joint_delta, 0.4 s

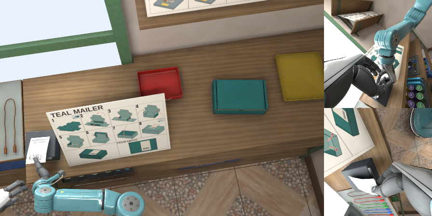R joints 78 6 -77 92 33 -73 -119, 598 94 910, 89 42 -18, -20 2 -98, 0, tips 15 38 125, 17 49 125, 6 44 67. L joints 59 61 -42 132 68 -48 14, 477 132 989, 27 -33 -91, -58 70 -42, 41, tips 15 -19 124, 21 -75 125, 4 -75 125. Torso joints 229. Base. Camera 328 -352 2196, 30 -4 -95, -14 -99 0

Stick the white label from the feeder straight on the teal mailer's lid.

R548510535565550424510500t500506498i501496499m500500500 L500500500500499499501501t500501500i500500500m500500500 B500500500
